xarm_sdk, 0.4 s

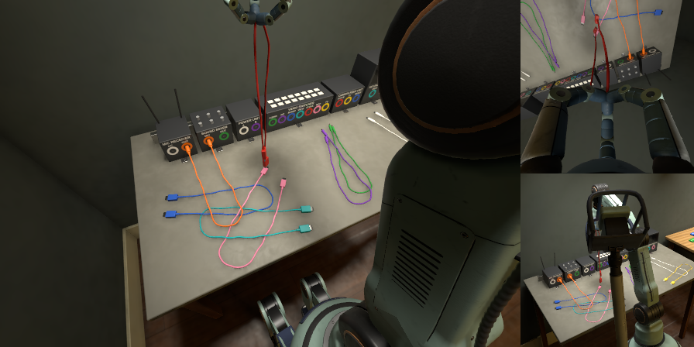R 466 5 456, 21 1 -98, 74 65 16, 0, tips 0 -9 133, 6 4 133, -6 4 134. Base. Camera 48 180 589, 56 -25 -79, -41 -91 0
arm.set_servo_cartesian([466.1, 5.1, 456.2, 170.5, 7.7, 130.2])
arm.set_gripper_position(0)
arm.move_thumb(0.0, -9.5, 133.1)
arm.move_index(5.9, 3.7, 132.9)
arm.move_middle(-5.8, 3.5, 134.3)
base.move(0.0, 0.0, 0.0)

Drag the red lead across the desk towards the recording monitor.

arm.set_servo_cartesian([455.4, -81.5, 455.8, 176.3, 11.5, 151.6])
arm.move_thumb(0.0, -2.6, 128.4)
arm.move_index(-1.6, -0.9, 126.3)
arm.move_middle(3.2, -2.1, 126.5)
base.move(0.1, 0.0, 0.0)
